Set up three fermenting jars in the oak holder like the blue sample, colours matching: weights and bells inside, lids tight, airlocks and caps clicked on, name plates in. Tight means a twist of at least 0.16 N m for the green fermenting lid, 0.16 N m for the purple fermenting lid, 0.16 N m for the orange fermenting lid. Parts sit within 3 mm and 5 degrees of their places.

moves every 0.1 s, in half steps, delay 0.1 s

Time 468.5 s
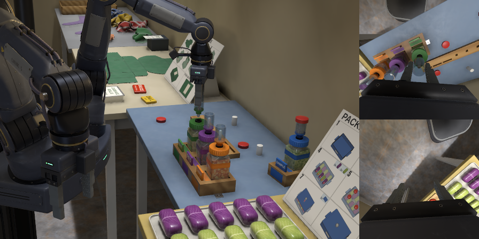C523 R454630446500600500547500588076e401551502 L520636610500600500521500598030e448548616

hold
L500500504
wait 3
L498508504
L498518504
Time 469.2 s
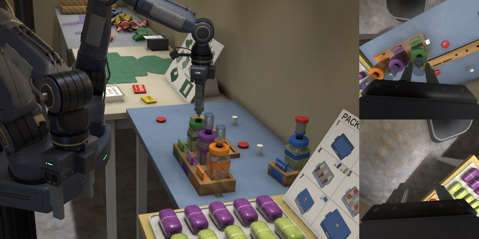C523 R454630446500600500547500588076e401551502 L520637611500600500521500598030e448548616

L498524504
L499524502
L499522502
L496522503
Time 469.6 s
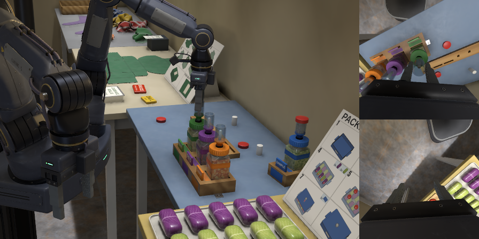C523 R454630446500600500547500588076e401551502 L520642611500600500521500598030e450549615

L498524504
L498530504
L499530502
hold
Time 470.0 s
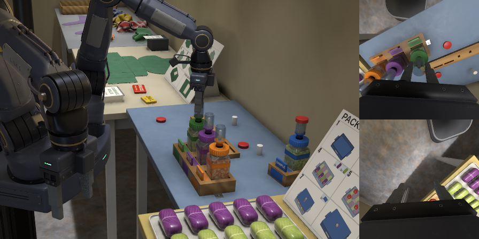C523 R453630446500600500547500588076e401551502 L520642611500600500521500598030e451549615

L498530504
hold
L498528504
L499514502
L499498502
L498496504
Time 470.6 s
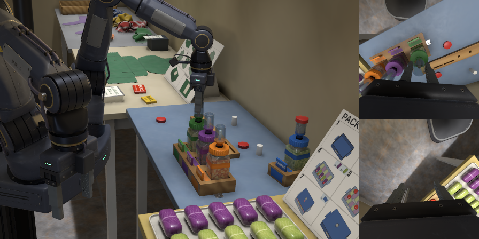C523 R453630447500600500547500588076e401551502 L520642611500600500521500598030e450549615

hold
hold
hold
L499496502500500500515
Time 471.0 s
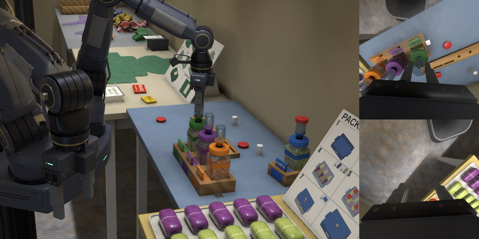C523 R454630446500600500547500588076e401551502 L520642611500600500521500598030e450549615

hold
hold
hold
hold
hold
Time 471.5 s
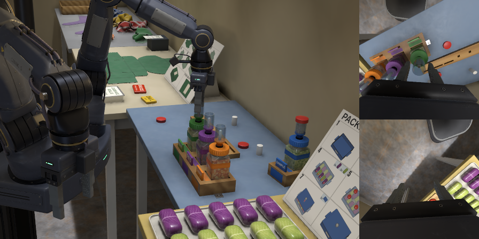C523 R454630446500600500547500588076e401551502 L520642611500600500521500598045e450549615

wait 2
L498476504e490498497
L498454508500500500489
L498452539
L502466575500498500500
